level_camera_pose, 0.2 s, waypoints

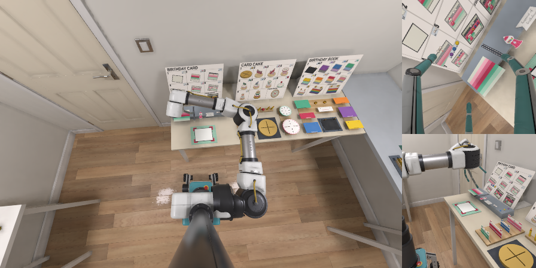R -151 836 529, -5 82 57, 7 58 -81, 175, tips 0 -96 200, 83 48 200, -83 48 200. Base. Camera 983, 0 93 36, 100 0 0
R462709382495582557507558419175t500500500i500500500m500500500 B500500500

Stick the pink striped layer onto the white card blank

R462710382495582557507557418175t500503500i498499500m502499500
